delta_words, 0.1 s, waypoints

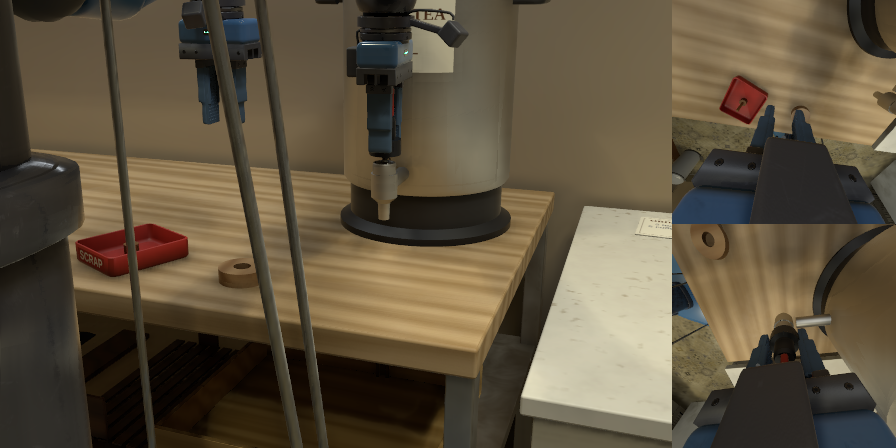R 60 192 981, 0 100 0, 30 0 95, 39. L -150 168 1037, 0 100 0, 93 0 -37, 28. Base. Camera 357, 0 30 96, 100 1 0

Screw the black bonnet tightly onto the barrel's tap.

R down 16 ccw 1 close 10 L right 0 tipaway 0 B500501500
